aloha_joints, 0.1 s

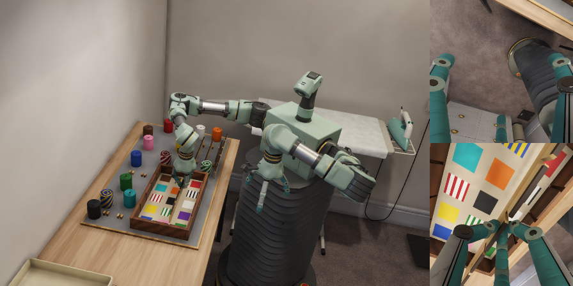R joints 94 47 -92 112 -124 110 83, 459 -229 921, 0 -2 -100, -60 80 -1, 0, tips 0 -10 146, 5 4 146, -5 4 145. L joints 117 37 -86 107 -110 129 -63, 422 164 1126, 0 0 -100, 0 -100 0, 142, tips 0 82 147, 71 -41 147, -71 -41 147. Torso joints 322. Base. Camera 1335 791 2014, -60 -59 -54, -74 66 10
[2.044, 0.647, -1.494, 1.862, -1.914, 2.258, -1.099, 1.00, 0.000, 0.082, 0.147, 0.071, -0.041, 0.147, -0.071, -0.041, 0.147, 1.632, 0.822, -1.611, 1.961, -2.160, 1.914, 1.445, 0.00, 0.000, -0.010, 0.146, 0.005, 0.004, 0.146, -0.005, 0.004, 0.145, 0.322, 0.000, 0.000, 0.000]

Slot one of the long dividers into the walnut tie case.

[2.044, 0.647, -1.495, 1.861, -1.914, 2.258, -1.100, 1.00, 0.000, 0.082, 0.147, 0.071, -0.041, 0.147, -0.071, -0.041, 0.147, 1.612, 0.823, -1.614, 1.961, -2.171, 1.898, 1.453, 0.23, 0.000, 0.016, 0.128, -0.025, -0.015, 0.116, 0.025, -0.014, 0.117, 0.322, 0.000, 0.000, 0.001]
